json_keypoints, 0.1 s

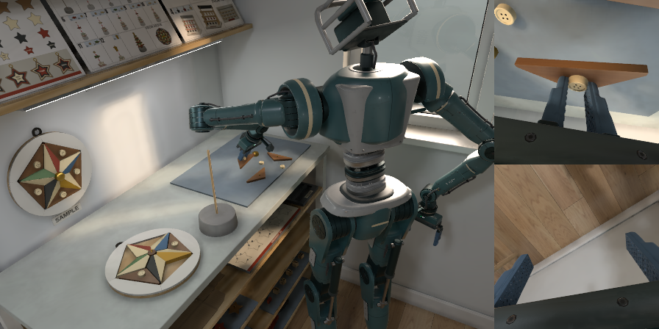R 39 -334 632, 0 2 -100, 95 33 1, 110. L 466 282 947, 46 26 -85, -51 86 -1, 21. Base. Camera -932 663 1700, 84 -24 -48, -31 -95 -8
{"right": {"points": [38.4, -336.0, 752.4, -22.8, -355.0, 631.9, 100.2, -312.6, 633.0]}, "left": {"points": [411.1, 250.3, 1048.7, 456.1, 299.1, 946.7, 476.7, 264.1, 947.1]}, "base": [0.0, 0.0, 0.000]}

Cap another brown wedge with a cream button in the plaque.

{"right": {"points": [38.3, -335.7, 752.4, -22.8, -354.7, 631.9, 100.1, -312.4, 633.0]}, "left": {"points": [403.7, 270.3, 1067.7, 447.5, 317.8, 966.0, 459.9, 302.2, 966.0]}}
